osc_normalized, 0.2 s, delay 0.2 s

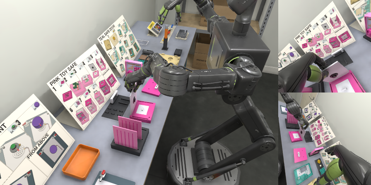R 301 -306 383, 1 1 -100, 92 39 1, 96, tips 15 -12 123, 21 106 124, 4 106 125, -13 107 122, -28 104 102. L 490 47 153, 6 3 -100, -99 13 -5, 0, tips 15 -40 124, 23 -53 125, 6 -54 125, -10 -43 56, -22 -42 51. Base. Camera 396 938 880, 5 -77 -64, -100 -7 -1

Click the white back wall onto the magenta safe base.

[0.000, 0.000, 0.000, 0.000, 0.000, 0.000, -1.00, 0.000, 0.000, 0.000, 0.000, 0.000, 0.000, 0.000, 0.000, 0.000, 0.000, 0.000, 0.000, 0.000, 0.000, 0.000, 0.005, 0.001, -0.001, 0.000, 0.000, 0.000, 1.00, 0.000, 0.000, 0.000, 0.000, 0.000, 0.000, 0.000, 0.000, 0.000, 0.000, 0.000, 0.000, 0.000, 0.000, 0.000, 0.000, 0.000, 0.000]
